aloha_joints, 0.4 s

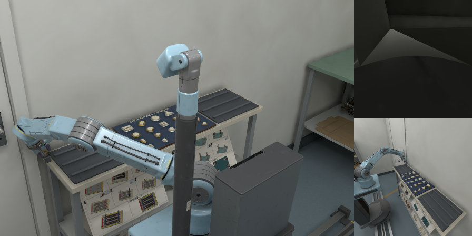R joints -43 66 -34 54 -12 67 -5, 710 285 858, 30 -31 -90, 18 -91 37, 29. Torso joints 478. Base. Camera -667 739 1847, 65 -56 -51, -64 -77 3
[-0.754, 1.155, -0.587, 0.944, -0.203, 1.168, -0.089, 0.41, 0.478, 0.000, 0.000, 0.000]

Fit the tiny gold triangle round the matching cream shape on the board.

[-0.758, 1.043, -0.584, 1.091, -0.198, 1.097, -0.113, 0.28, 0.478, 0.000, 0.000, 0.000]
